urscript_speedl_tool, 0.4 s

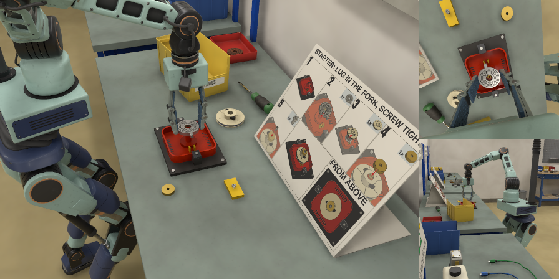R -56 646 862, 0 100 0, -96 0 -30, 57. Base. Camera 729, 0 63 78, 100 0 0

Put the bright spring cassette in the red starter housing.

speedl(in_tool([0.000, 0.001, 0.013, 0.00, 0.00, 0.00]), a=5)
rq_move(164)
set_base([0.000, 0.000, 0.000])
